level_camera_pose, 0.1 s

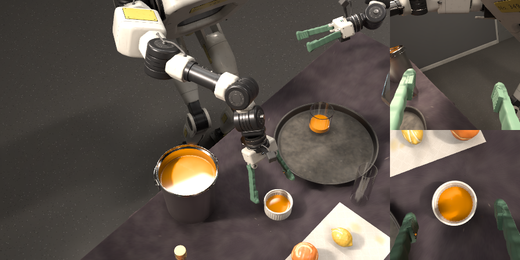R 138 1496 961, 27 88 -39, -83 0 -56, 124. L 290 1381 1484, -96 19 -22, -12 43 89, 124. Camera 1585, -5 78 63, 100 7 0
R534874490527588461417500444124 L573845621404519478488543589124

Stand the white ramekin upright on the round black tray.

R535877489
